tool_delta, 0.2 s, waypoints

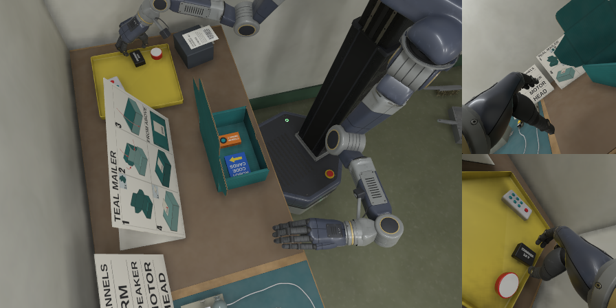R -288 997 886, -10 98 18, -88 0 -47, 53, tips 15 13 124, 23 81 125, 7 81 125, -10 40 66, -21 39 60. L 219 918 205, -64 76 -1, 76 64 2, 96, tips 15 12 123, 21 -106 124, 4 -106 125, -13 -107 122, -28 -104 102. Base. Camera 1058, 6 90 43, 100 -6 0

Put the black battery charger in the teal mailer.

R505500523500500499501t500500500i501501500m500500500r500501499l501500500 L500500500 B500500500
